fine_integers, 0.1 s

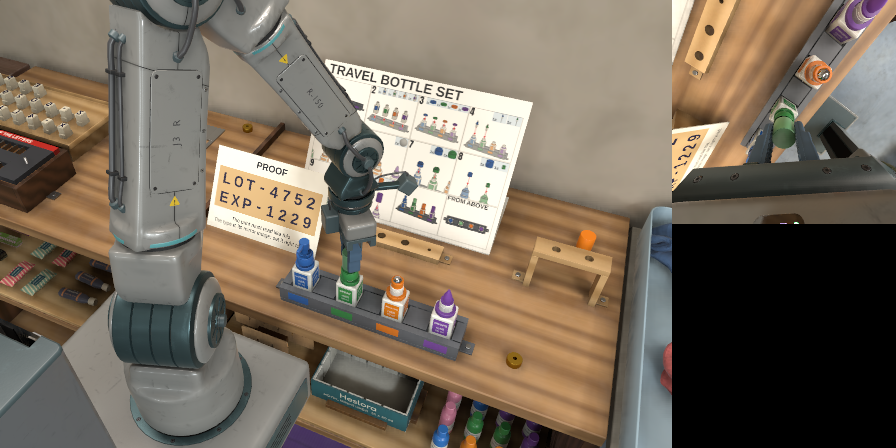R 368 -105 132, 0 -1 -100, -76 -65 1, 27. Base. Camera -251 -364 832, 66 31 -68, 42 -91 0
36756,-10473,13224,28419,-13185,-14,2681,0,0,0

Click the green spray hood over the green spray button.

36756,-10346,13117,28422,-13190,11,2169,-1,1,-1
